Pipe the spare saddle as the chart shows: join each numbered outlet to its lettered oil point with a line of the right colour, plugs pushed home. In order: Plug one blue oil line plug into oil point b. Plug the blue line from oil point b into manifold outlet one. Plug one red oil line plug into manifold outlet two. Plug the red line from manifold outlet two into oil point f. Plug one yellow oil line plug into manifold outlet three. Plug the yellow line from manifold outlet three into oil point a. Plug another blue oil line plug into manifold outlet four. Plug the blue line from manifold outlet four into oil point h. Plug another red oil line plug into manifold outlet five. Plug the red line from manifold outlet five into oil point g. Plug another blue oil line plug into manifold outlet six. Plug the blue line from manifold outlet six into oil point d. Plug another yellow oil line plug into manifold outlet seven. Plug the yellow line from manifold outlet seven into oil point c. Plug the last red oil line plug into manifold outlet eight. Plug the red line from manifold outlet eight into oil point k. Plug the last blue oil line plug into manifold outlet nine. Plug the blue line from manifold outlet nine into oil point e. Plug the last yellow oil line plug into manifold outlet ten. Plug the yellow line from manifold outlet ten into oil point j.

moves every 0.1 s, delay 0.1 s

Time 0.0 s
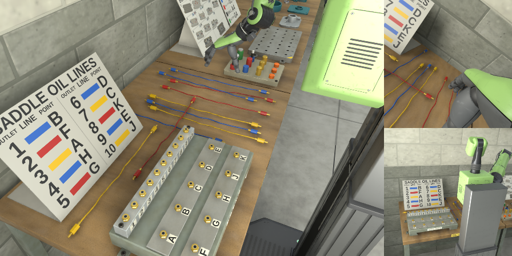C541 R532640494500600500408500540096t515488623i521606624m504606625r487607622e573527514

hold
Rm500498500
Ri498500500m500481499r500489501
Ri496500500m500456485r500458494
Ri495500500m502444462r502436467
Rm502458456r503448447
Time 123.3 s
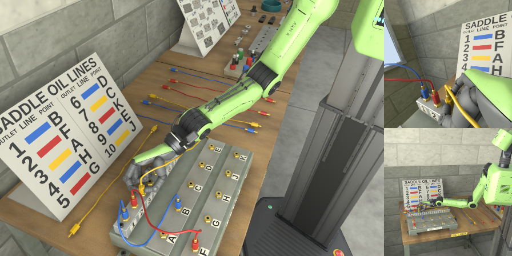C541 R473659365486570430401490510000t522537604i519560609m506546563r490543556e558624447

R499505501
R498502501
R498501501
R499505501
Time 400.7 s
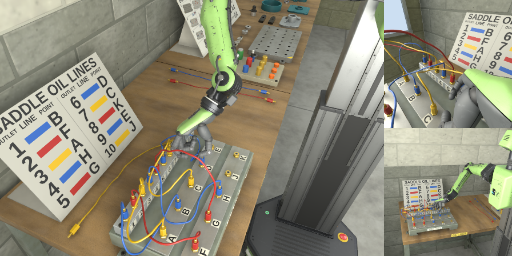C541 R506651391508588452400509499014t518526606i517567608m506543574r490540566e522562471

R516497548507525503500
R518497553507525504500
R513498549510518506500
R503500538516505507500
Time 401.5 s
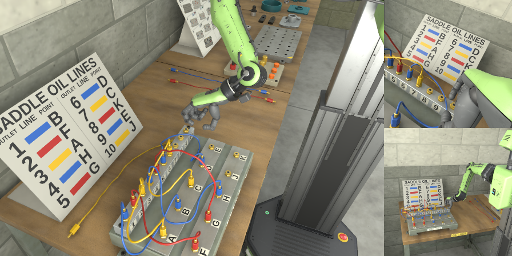C541 R508651420481597484404485525014t518526606i517567608m506543574r490540566e524562475

R492500500507494502500
R497499501503497501500
hold
hold
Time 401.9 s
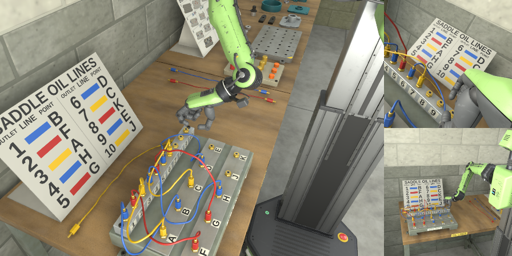C541 R505651420480598492403481515014t518526606i517567608m506543574r490540566e523561474

hold
B500500497
B500500487
B500500473
B500500460
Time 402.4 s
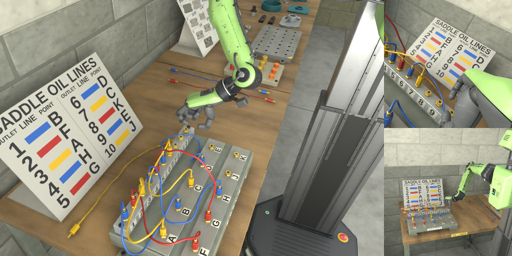C541 R505651422480598492403481517014t518526606i517567608m506543574r490540566e523561476

B500500448
R500500501 B500500438
R501500501 B500500431
R501500501 B500500426
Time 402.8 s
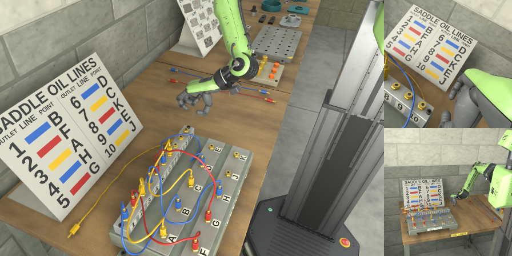C541 R504651442479598495407481531014t518526606i517567608m506543574r490540566e531561492

B500500424
B500500425
B500500429
B500500434
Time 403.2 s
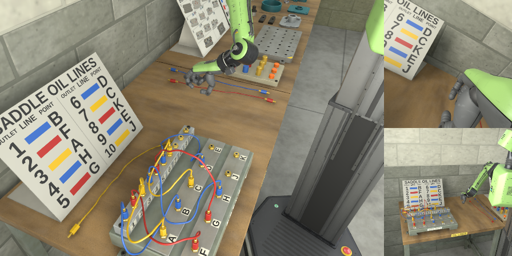C541 R510651473478598500416481551014t518526606i517567608m506543574r490540566e546561515

B500500443
B500500453
B500500466
R499500499 B500500480
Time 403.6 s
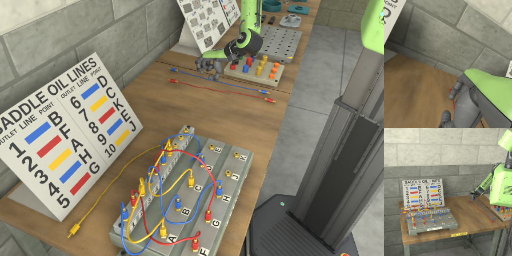C541 R519651495478598503426481564014t518526606i517567608m506543574r490540566e561560531

R499500498
hold
hold
hold
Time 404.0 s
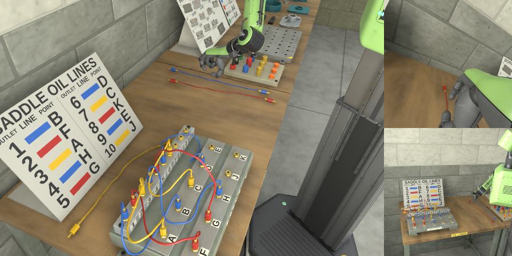C541 R521651499479598504428481567014t518526606i517567608m506543574r490540566e566561534

hold
R495505503503495497500
R489510505506489494500
R484514508509484492500
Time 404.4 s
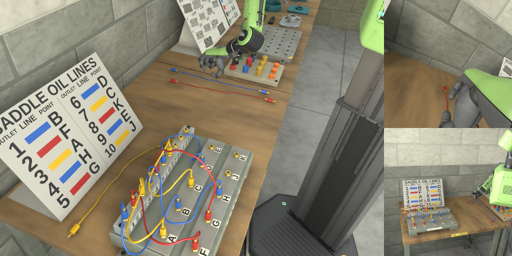C541 R520652500480598505426481565014t518526606i517567608m506543574r490540566e566562534

R481516511510480490500
R479517513511477490500
R479517514511476490500
R480517514510475491500
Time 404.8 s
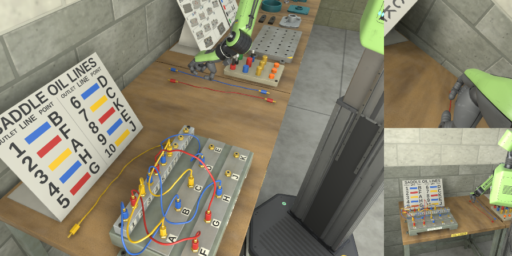C541 R513659505491598516409485539014t518526606i517567608m506543574r490540566e567563534

R480515514510474492500
R480513514509473493500
R480513514509473494500
R481512515508473496500
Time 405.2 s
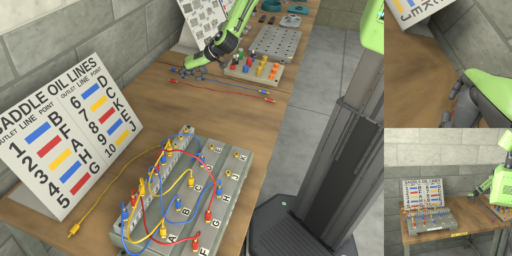C541 R505665511495596528400495500014t518526606i517567608m506543574r490540566e568566534

R483511515508472498500
R484509515508472499500
R484508515507472501500
R485507516507472504500
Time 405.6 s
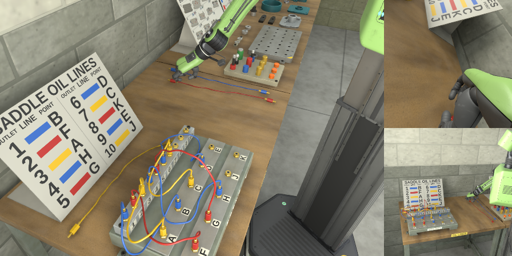C541 R497670519486592536408501460014t518526606i517567608m506543574r490540566e570570534

R487506516508473506500
R489505516509474508500
R490503516509474510500
R492502515508477511500
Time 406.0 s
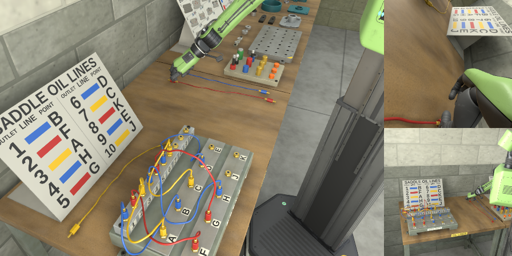C541 R490672526465586536431502427014t518526606i517567608m506543574r490540566e573577532

R494501513508480511500
R495500510507485510500
R496499508506489508500
R499500504503494505500
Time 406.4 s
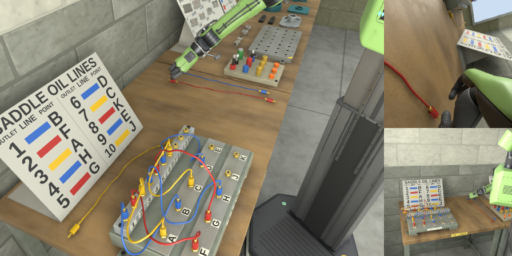C541 R486672531442575531456503410014t518526606i517567608m506543574r490540566e575584529

R500500501
hold
hold
R497503502501501502500
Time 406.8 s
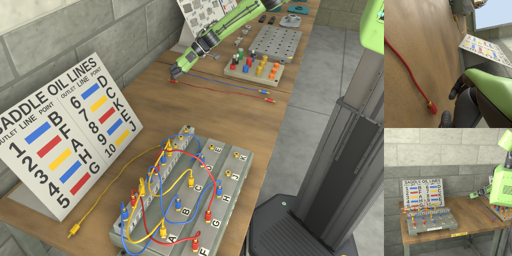C541 R486672532437572530461504408014t518526606i517567608m506543574r490540566e575586528

R495508504501502505500
R495513504500503507500
R495515503501503507500
R497516502501503506500
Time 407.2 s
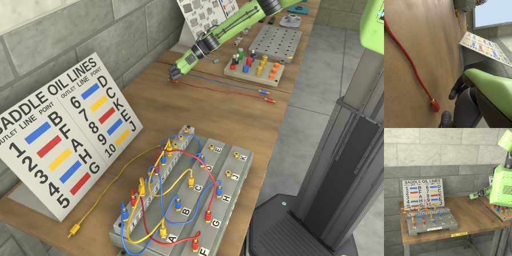C541 R484675534433567532458501409014t518526606i517567608m506543574r490540566e575591525

R498515501501503505500
R499513500501503503500
R500510499501503502500
R500506500
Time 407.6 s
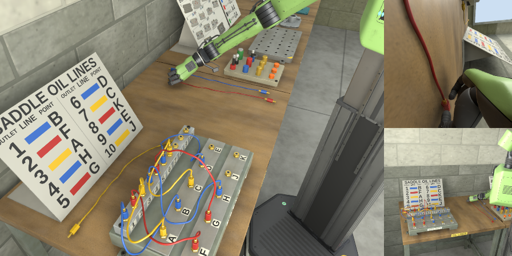C541 R483681534430562536454500411014t518526606i517567608m506543574r490540566e574600517

hold
hold
Rt501504500i500496500
Ri500495500
R501502500
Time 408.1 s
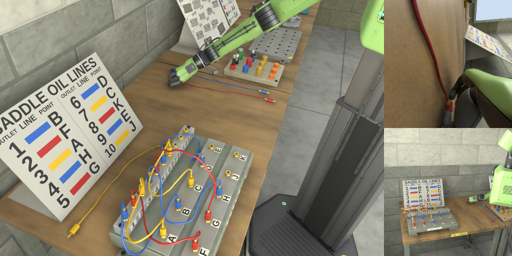C541 R483682534430561537453500412013t516527606i517567608m506543574r490540566e573601516

Rt501503500i501495500
Ri501495500
Ri501495500
Rt501502501i501495500
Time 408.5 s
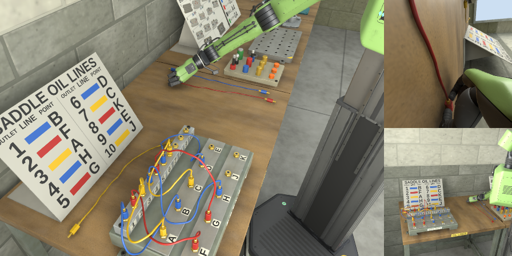C541 R483682534430561537453499412007t517531606i518563608m506543574r490540566e573601516

Rt501503501i501495500
Rt500503500i500494499
Rt501502498i501496497
Rt501510494i502489493m500500498r500500497
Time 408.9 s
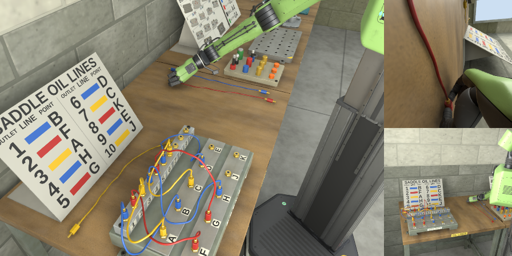C541 R483682534430561537453499412004t517533607i518561609m506543574r490540566e573601516

Rt503516491i504483489m500500497
Rt503517491i504482489m500500497r500500497
Rt502518491i504481489m500500497r500500497
Rm500500497r500500497
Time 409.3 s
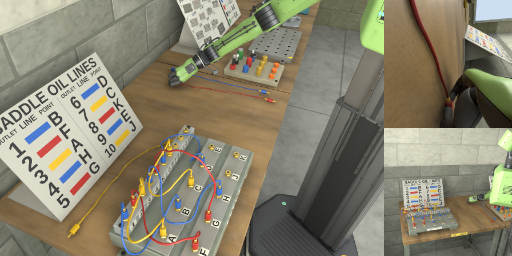C541 R483682534430561537453499412003t517534605i518561608m506543571r490540563e573601516

Ri504480488m500500497
Rt502518490m500500497r500500497
hold
Rm500500497r500501497
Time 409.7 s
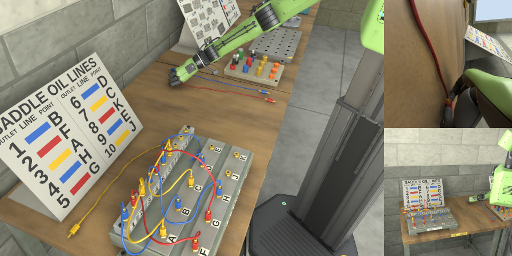C541 R483682534430561537453499412003t517534606i518560608m506543568r490540560e573601516

R502502502501500499500
R504495501500498497500
R505485500499495494500m500501498r500501499
R500468497495492494500t502516491i503482488
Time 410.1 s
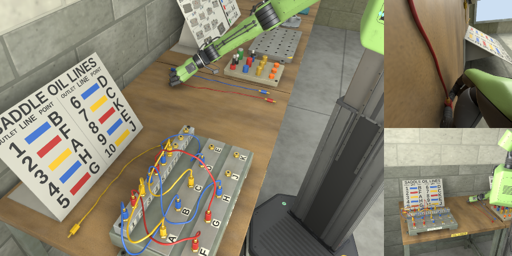C541 R484681534431562536454500411003t517534606i519560609m506543565r490541557e574600518

R495456492491489495500t501512494i502486491m500501498r500501498
R490450481486485497500t501508496i501489493m500501498
R488448473483483498500t501511494i502487492m500501499r500501499
R488446471482482497500t501513493i503486491
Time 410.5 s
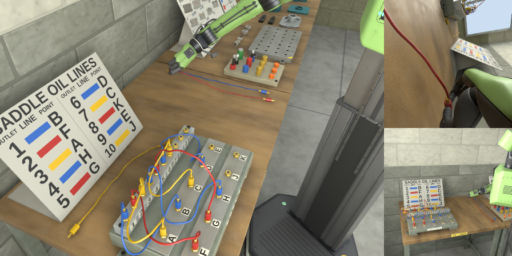C541 R482665530431570517468492405004t518534606i518560609m506545562r490543555e572585528

R489444472484483497500t501515492i503484490
R490443473486483496500t502517490i504483488
R492443472488484495500t502519489i504481487
R492444470489485494500
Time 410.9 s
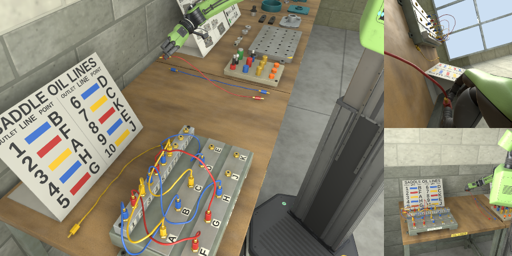C541 R477642516435574482492470405004t517534606i520559609m506545562r490543555e564572529

R493444469490485494500t502513493i502488494
R494445468491486494500
R496446466492486495500t499498503i499499504m500498512r500497511
R498448463492487495500t499501503
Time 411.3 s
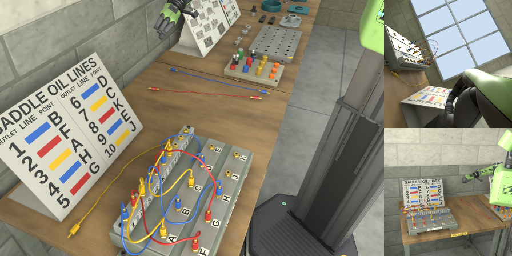C541 R474618502449575459509457410000t518541604i520551605m506545562r490543555e555560528

R500453463493488496500t500502502
R501472476496493498500t501504498i501496498r500500502
Rm500500497r500500497
R501500500499500500500t501502498i501497498
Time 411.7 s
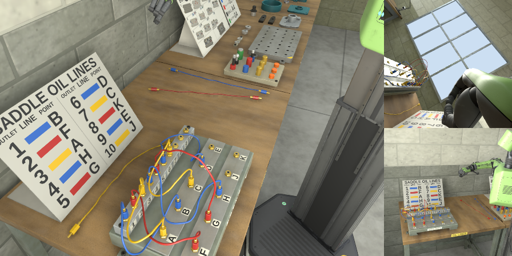C541 R474600488461574445520448417000t517540607i519552608m507543574r490540566e551552526

Rr500500497
R500500500t500503499m500500497r500501498
Rm500501498r500501498
Rt500502499m500501498
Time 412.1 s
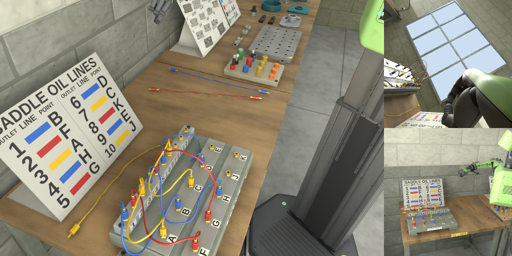C541 R474600488461573444520448417000t518540606i520551608m507543570r490540562e551552526

Ri500498499
hold
hold
Ri500499499
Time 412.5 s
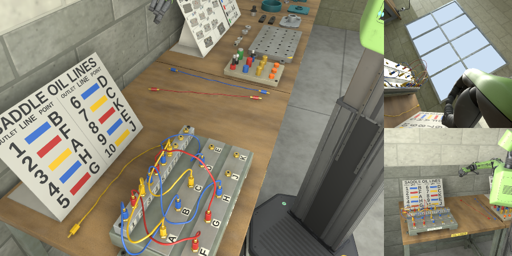C541 R474600488461573444520448417000t517540606i519551608m507544568r490541561e551552526

R501503499500501498500t500501499
R503513497501503493500t500497500i499505500m500500502r500500502
R506524494502507487500t500490501i499513500m500499504r500499504
R508534492502510482500t500486500i498516500m500499504r500499505
R510540492503513479500i498513500m500499504
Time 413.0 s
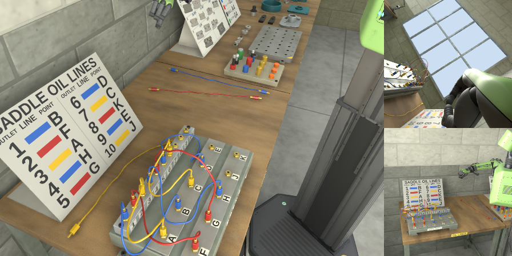C541 R476605487466578447510447416000t517537606i519556608m507544570r490541562e551553526

R513543492504515478500i499506500m500501503
R515544492504516478500t500498500
R516544492504518478500
R517543493504520479500
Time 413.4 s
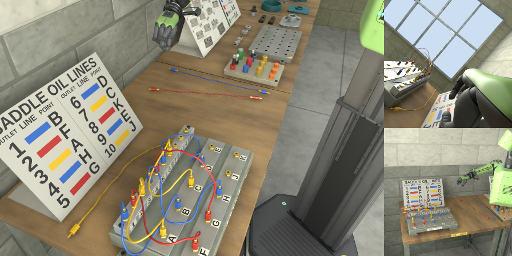C541 R481624484482588457476454415015t517526606i517568608m507544574r490540566e554555528

R518543494504521481500t500501500i500499500
R520541496504521482500
R521539497505522483500
R522537498505524485500
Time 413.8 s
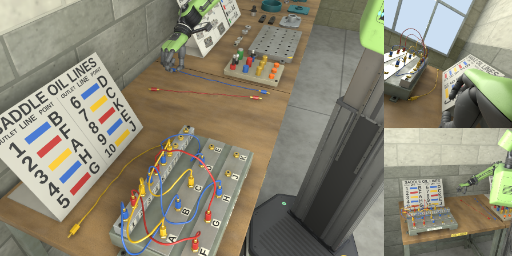C541 R490643482498594465440471426015t517526606i517568608m507544574r490540566e557558529

R524535499504525487500
R526532501504525488500
R527528502505525489500
R528525503505526490500
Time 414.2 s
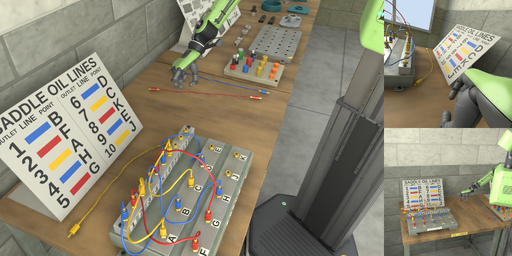C541 R501658482506595470413490452014t517526606i517567608m507544574r490540566e562562532

R530522505504527491500
R531519507504527492500
R532515508504527493500
R532512508503528494500
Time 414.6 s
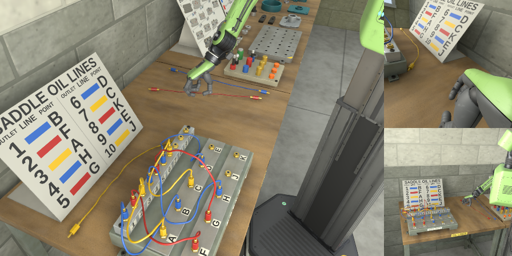C541 R514668484508596473401505490014t517526606i517567608m507544574r490540566e569566534

R533509509503528495500
R534507510503528495500
R535505511503528496500
R536503512504528496500
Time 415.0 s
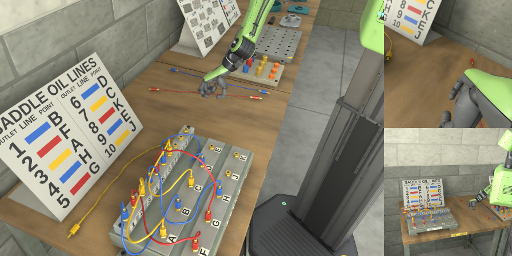C541 R527672488504596474406513531014t517526606i517567608m507544574r490540566e580572536

R536502512504527496500
R537501512503528497500
R538501512503528497500
R538501512504528497500
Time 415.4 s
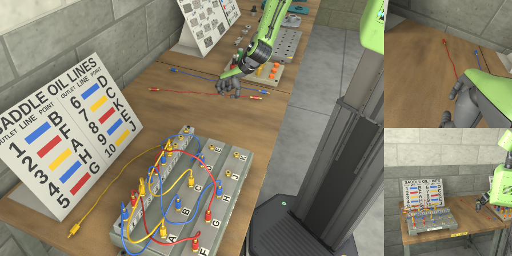C541 R542673493499598478428515568014t517526606i517567608m507544574r490540566e592578537

R538501512505528497500
R538501511505528498500
R539501510505528498500
R538502509506527497500
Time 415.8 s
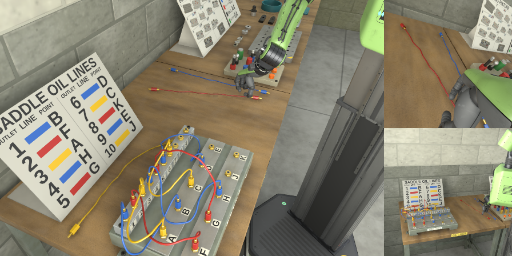C541 R558673499494599485462511592014t517526606i517567608m507544574r490540566e606585534

R536503508507525497500
R531503506506522498500
R525503505505517498500
R519503504504512498500
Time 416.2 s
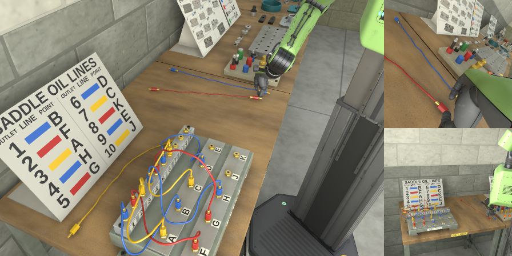C541 R573674503494600496499504600014t517526606i517567608m507544574r490540566e618592529

R510502502502506499500
hold
hold
R495502499500503502500
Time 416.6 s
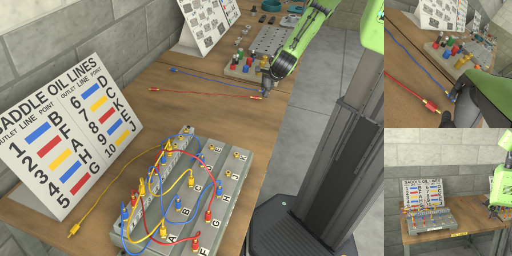C541 R578675504495600501510500599014t517526606i517567608m507544574r490540566e621593527

R491504499501506504500
R488507499501508506500
R487509501501509506500
R489512502501509505500
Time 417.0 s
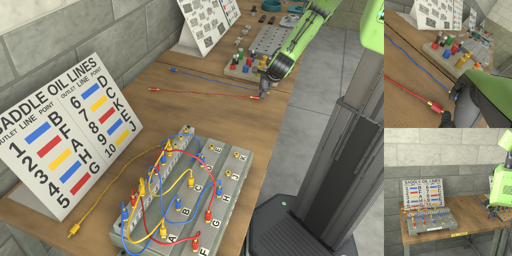C541 R575677504490599502518500598014t517526606i517567608m507544574r490540566e620596525

R492515503501508503500
R496515502500505501500
R499513500
R501507500
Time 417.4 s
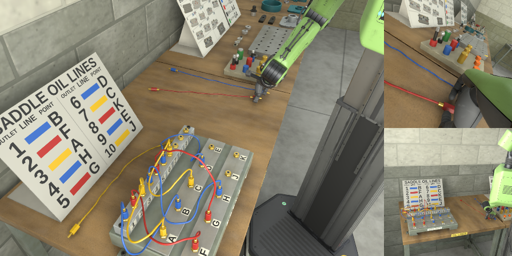C541 R571683505485599505528500596014t517526606i517567608m507544574r490540566e618601521

hold
hold
Rm499499500
Rt499499501
hold
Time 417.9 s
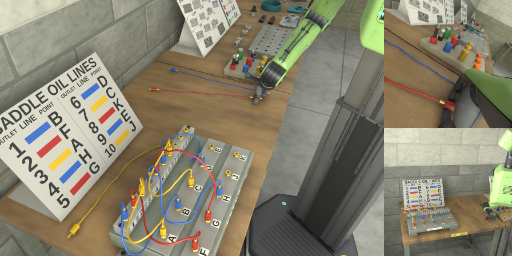C541 R572684505485599504529500596013t518527606i517567607m506543574r490540566e619602520

Rt499502501i500497501
Rt499504501i500496501
R500502501t500504501
R499503501t500504500i501495500
Ri501495500
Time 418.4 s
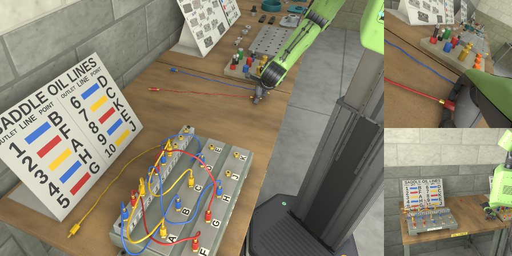C541 R572684504485599504529500596009t518529606i518564608m506543574r490540566e619602521

hold
Rt499497501i500496501
Ri500496501
Rt500499500i499500500
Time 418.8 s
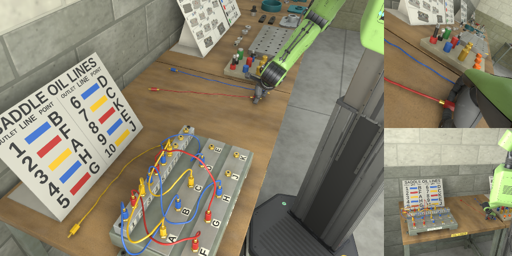C541 R572684504485599504529500596006t518530606i518560607m506543574r490540566e619602520

Rt500502500i500499499m500501499r500500499
Rt500505499i500497498m501500497r500500497
Rt501506499i501496498
R500502501500500500500t500504499m500500497r500500497
